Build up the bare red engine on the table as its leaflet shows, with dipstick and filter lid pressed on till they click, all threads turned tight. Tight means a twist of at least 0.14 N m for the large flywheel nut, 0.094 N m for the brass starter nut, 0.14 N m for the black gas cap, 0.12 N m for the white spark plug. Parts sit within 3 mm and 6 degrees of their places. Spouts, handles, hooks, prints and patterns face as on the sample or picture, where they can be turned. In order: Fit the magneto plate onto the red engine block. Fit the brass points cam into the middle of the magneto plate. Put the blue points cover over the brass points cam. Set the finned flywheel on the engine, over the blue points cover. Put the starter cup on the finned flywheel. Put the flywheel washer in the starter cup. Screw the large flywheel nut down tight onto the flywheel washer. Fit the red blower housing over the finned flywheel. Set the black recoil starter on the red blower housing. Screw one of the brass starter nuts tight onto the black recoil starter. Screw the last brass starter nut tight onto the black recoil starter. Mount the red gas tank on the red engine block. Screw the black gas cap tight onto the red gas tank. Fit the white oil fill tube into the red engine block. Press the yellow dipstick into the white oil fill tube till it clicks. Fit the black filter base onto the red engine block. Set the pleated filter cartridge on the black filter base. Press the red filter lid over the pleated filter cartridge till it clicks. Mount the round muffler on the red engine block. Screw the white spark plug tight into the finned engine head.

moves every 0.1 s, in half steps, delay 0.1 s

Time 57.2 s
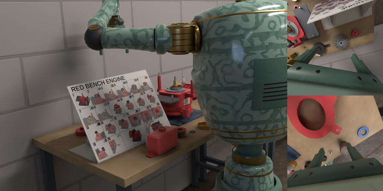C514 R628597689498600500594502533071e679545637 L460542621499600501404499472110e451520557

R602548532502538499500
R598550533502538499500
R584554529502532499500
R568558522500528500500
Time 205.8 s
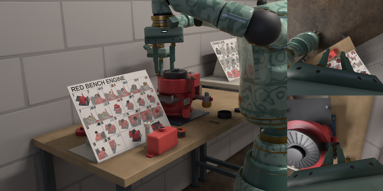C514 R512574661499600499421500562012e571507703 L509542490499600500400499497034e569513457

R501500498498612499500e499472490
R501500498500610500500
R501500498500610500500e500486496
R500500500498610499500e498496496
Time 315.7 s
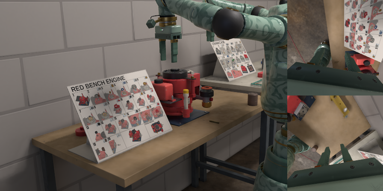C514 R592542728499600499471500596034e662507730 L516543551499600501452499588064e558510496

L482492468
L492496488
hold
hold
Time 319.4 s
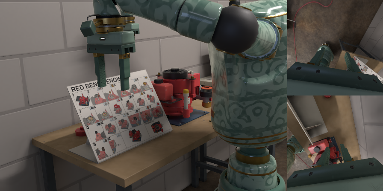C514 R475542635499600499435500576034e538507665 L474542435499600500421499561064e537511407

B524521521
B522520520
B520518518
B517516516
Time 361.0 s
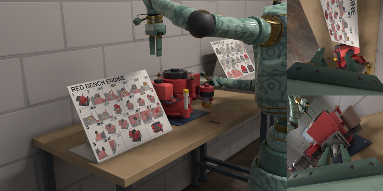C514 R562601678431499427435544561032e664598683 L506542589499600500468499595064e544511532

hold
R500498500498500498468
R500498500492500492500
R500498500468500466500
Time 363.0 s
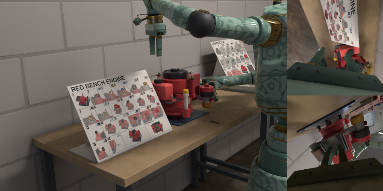C514 R562601678431499427570471435020e671589710 L507542589499600500468499595064e544511532

R500498498425500419500
R500498498427500421500
R500498500433500425500
R500498500459498454500
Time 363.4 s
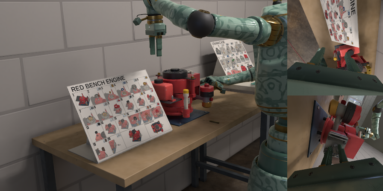C514 R562601678431499427533410471020e671585717 L507542589499600500468499595064e544511532

R500498500484500484500
hold
hold
hold
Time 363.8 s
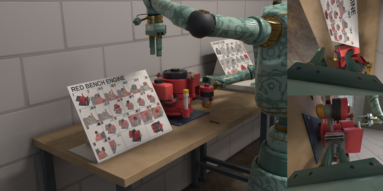C514 R562601678432499427513401489020e670583719 L506542589499600500468499595064e544511532

R500498500502500502512
R500498500508500508500
R502500498532500534500
R502500498557500563500
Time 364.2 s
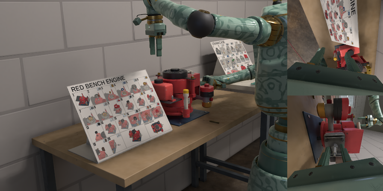C514 R562601678432499427519403484032e670583719 L506542589499600500468499595064e544511532

R500500500569500575500
R500500500573500579500
R500500500573500579500
R502500498573500579500
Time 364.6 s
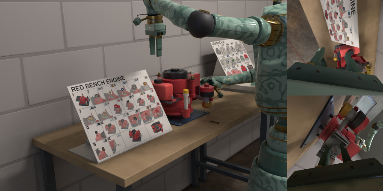C514 R562601678432499427563448442032e671587713 L506542589499600500468499595064e544511532

R502500498573500579500
R500498500575500579500
R500498500575500579500
R500500500573500581500
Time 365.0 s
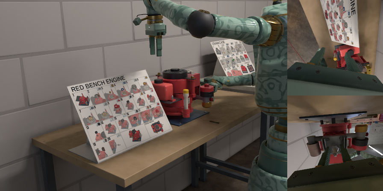C514 R562601678432500427570526434032e671592705 L506542589499600500468499595064e544511532

R500500500573500579500
R500498500573500579500
R500498498575500579500
R500500498575500579500e488514460
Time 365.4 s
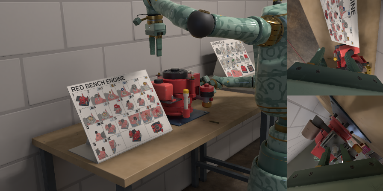C514 R562601678431499427534588467032e670595698 L506542589499600500468499595064e544511532

R502498500573500579500
R500498500573500579500
R500498500575500581500
R500500500575500579500
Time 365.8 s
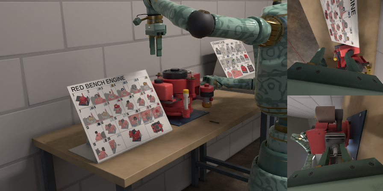C514 R562601678431499428476595522032e668597690 L506542589499600500468499595064e544511532

R500500500573500579500e484504468
R500498498569500573500
R500498498543500547500
hold
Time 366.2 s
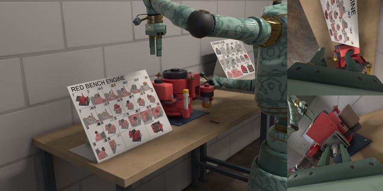C514 R562601678431499428436547561032e665598683 L506542589499600500468499595064e544511532

R502500500502500502500
R502500500
R500498500500500500468
R500498500498500498500
R500500500492500492500
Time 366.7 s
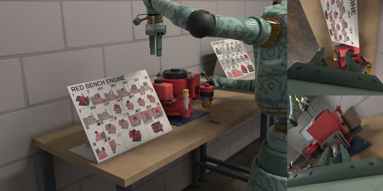C514 R562601678431499428434543562030e664598683 L507542589499600500468499595064e544511532

R502500500468500466500
R502500500443500439500
R502500500431500425500e512496524
R502500500427500421500
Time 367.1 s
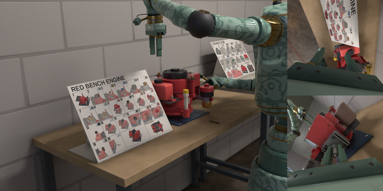C514 R562601678431499428448570549020e666598686 L506542589499600500468499595064e544511532

R502498500425500421500
R502498500425500421500
R502498500425500421500
R502498500425498419500
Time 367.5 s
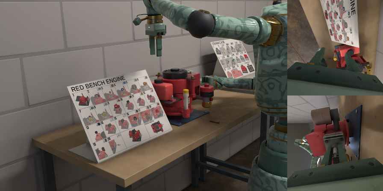C514 R562601678431499428501600498020e668597692 L506542589499600500468499595064e544511532

R502498500427498421500
R502498500427500421500e508490530
R502498500427500421500
R502498500425500419500
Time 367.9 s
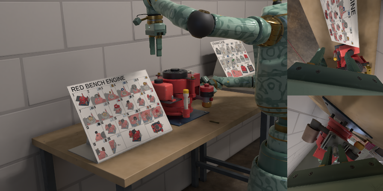C514 R562601678431499427554567449020e670594699 L506542589499600500468499595064e544511532

R502498500425500421500
R502498500427500421500
R500498500427498421500
R500498500425498421500
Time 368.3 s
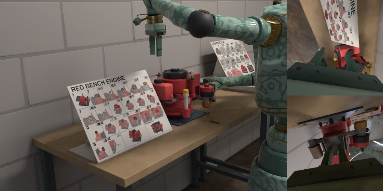C514 R562601678431499427572492431020e671591707 L506542589499600500468499595064e544511532

R500498500427500421500
R500498500427500421500
R500498500427500421500
R500498500431500425500
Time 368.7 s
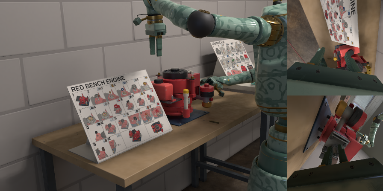C514 R562601677431499427546421458020e671586714 L507542589499600500468499595064e544511532

R500498500459500454500
R500498500486498484500
hold
R500498500500500500500
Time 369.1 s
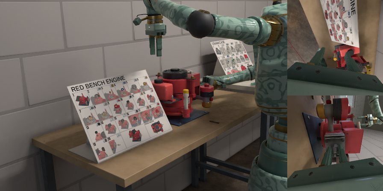C514 R562601677432499427514402489020e670583718 L506542589499600500468499595064e544511532

hold
R500498500500500500512
R500498500502500502500
R502500500508500508500
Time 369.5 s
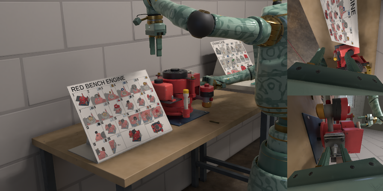C514 R562601677432499427514402489032e670583718 L506542589499600500468499595064e544511532

R502500500532500534500
R500498500557500563500
R500500498569500575500
R502500498573500577500
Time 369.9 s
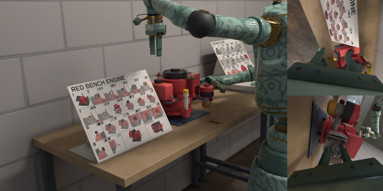C514 R562601678432499427543418461032e670585715 L506542589499600500468499595064e544511532

R502500498573500579500
R500500500573500579500
R500500500573500579500
R500498500575500579500
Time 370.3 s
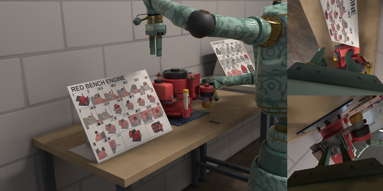C514 R562601678432499427572486432032e671590708 L506542589499600500468499595064e544511532

R500498500573500579500
R500498500573500581500
R500500500573500581500
R500500498575500579500
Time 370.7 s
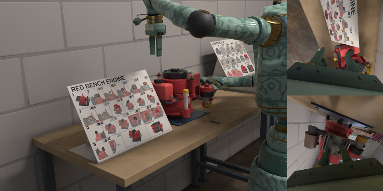C514 R562601678431499427556563446032e670594701 L506542589499600500468499595064e544511532

R502500498575500579500
R502498500573500579500
R500498500573500579500
R500498500575500579500e486508462
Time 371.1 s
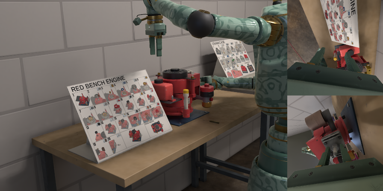C514 R562601678431499427505600494032e669596694 L507542589499600500468499595064e544511532

R500500500575500579500
R500500498573500579500
R500500500573500579500
R500500500569500573500
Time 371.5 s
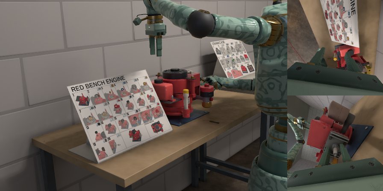C514 R562601678431499427451574546032e666598686 L506542589499600500468499595064e544511532

R500498500543500547500
R502498498516500516500
hold
R500498500
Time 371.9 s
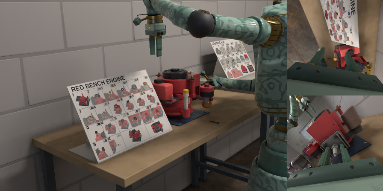C514 R562601677431499427434543562032e664598683 L506542589499600500468499595064e544511532

R500498500500500500468
R500500500498500498500
R502500500492500492500
R500500500468500466500e504500506
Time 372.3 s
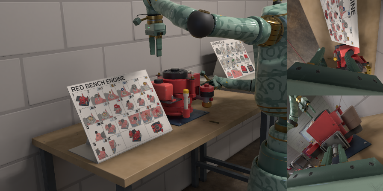C514 R562601678431499427435545561020e664598683 L506542589499600500468499595064e544511532

R500500500443500439500
R500500500431500425500
R502500500427500421500
R502498500427500421500
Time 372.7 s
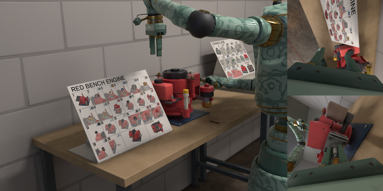C514 R562601678431499428466589532020e666598687 L507542589499600500468499595064e544511532

R502498500427500421500e510494528
R502498500427500421500
R502498500427500421500
R502498500427500421500
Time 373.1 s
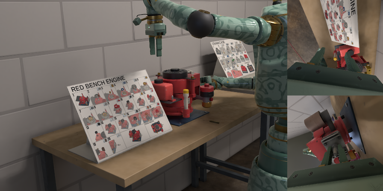C514 R562601678431499428523595477020e669596693 L506542589499600500468499595064e544511532

R502498500425500421500
R502498500425500421500
R502498500427500421500
R502498500427500421500
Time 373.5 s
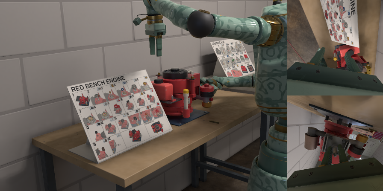C514 R562601677431499428566541437020e670594701 L506542589499600500468499595064e544511532

R500498500427500421500
R500498500427498421500
R500498500425500421500
R500498500425500421500
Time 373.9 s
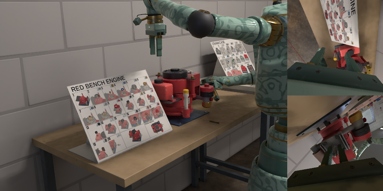C514 R562601677432499427568462437020e671590709 L507542589499600500468499595064e544511532

R500498500427500421500
R500498500427500421500
R500498500431500425500
R500498500459500453500
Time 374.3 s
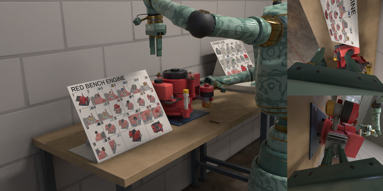C514 R562601677431499427527407476020e670585716 L507542589499600500468499595064e544511532

R500498500486500484500
hold
hold
hold
R500498500502500502512
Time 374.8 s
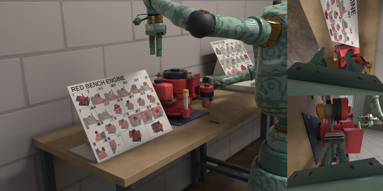C514 R562601677431499427514402488020e670583718 L506542589499600500468499595064e544511532

R500498500508500508500
R502500500532500532500
R502500500557500561500
R502500498571500575500
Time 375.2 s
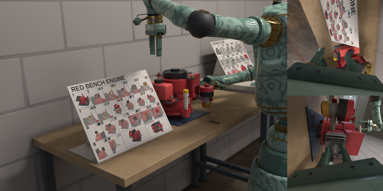C514 R562601677431499427530409472032e670584717 L506542589499600500468499595064e544511532

R500500498573500579500
R500500500573500579500
R500500500573500579500
R500498500573500579500
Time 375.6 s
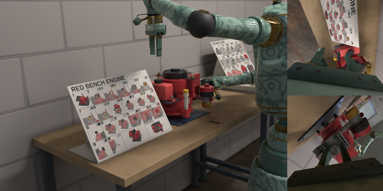C514 R562601678431499427569466436032e671589710 L506542589499600500468499595064e544511532

R500500500575500579500
R502500498575500579500
R500498498573500579500
R500498500573500579500
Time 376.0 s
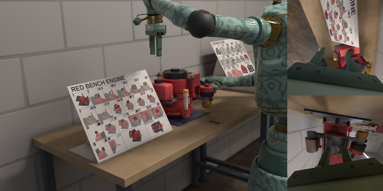C514 R562601677431500427564546439032e671593702 L506542589499600500468499595064e544511532

R500500500573500579500
R500500500573500579500
R500498500575500579500e488512462
R502498498575500579500
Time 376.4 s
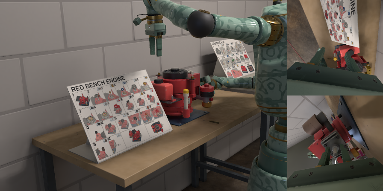C514 R562601678431499427519596480032e669596695 L506542589499600500468499595064e544511532

R500498498573500579500
R500498500573500579500
R500500500575500579500
R500500500573500579500e484504468
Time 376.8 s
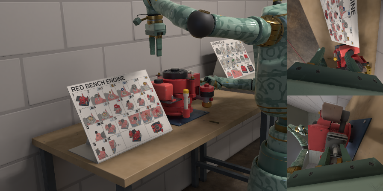C514 R562601678431499428462586535032e666598688 L506542589499600500468499595064e544511532

R500500500569500573500
R502498500543500545500
R502498500516500516500
hold
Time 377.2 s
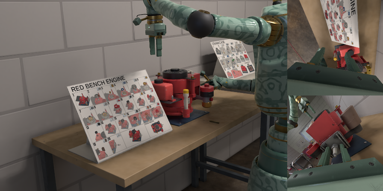C514 R562601678431499427434543562032e664598682 L506542589499600500468499595064e544511532

hold
R500498500498500498468
R500498500492500492500
R500500500468500466500
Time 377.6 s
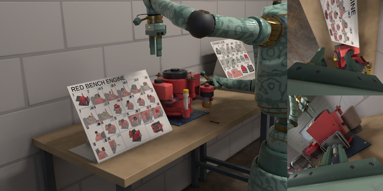C514 R562601678431499427435545561020e664598682 L506542589499600500468499595064e544511532

R500500500443500439500
R500500500431500425500e512496522
R500500500427500421500
R500500500425500421500
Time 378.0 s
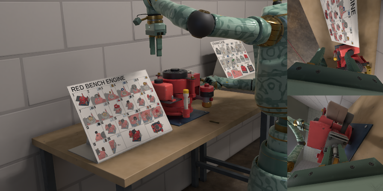C514 R562601678431499428466588532020e666598686 L507542589499600500468499595064e544511532

R500498498427500421500
R502498498427500421500
R502498498427500421500
R502498498427500421500
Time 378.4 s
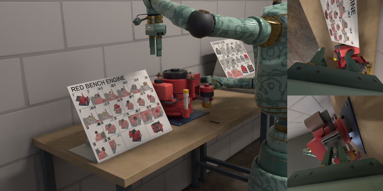C514 R562601678431499428523595477020e669596693 L506542589499600500468499595064e544511532

R500498498427500421500e506490530
R500498498427498421500
R500498498427500421500
R500498498427500421500
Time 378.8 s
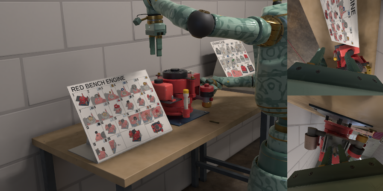C514 R562601677431500427566542437020e670594700 L507542589499600500468499595064e544511532

R500496500425500421500
R500496500425500421500
R500496500427500421500
R500496500427500421500
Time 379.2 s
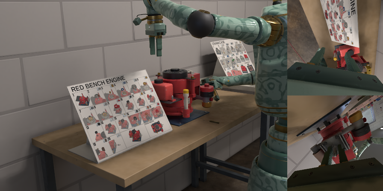C514 R562601677431499427567462437020e671590708 L507542589499600500468499595064e544511532

R500498500427500421500
R500498500427500421500
R500498500431500427500
R500498500457500455500
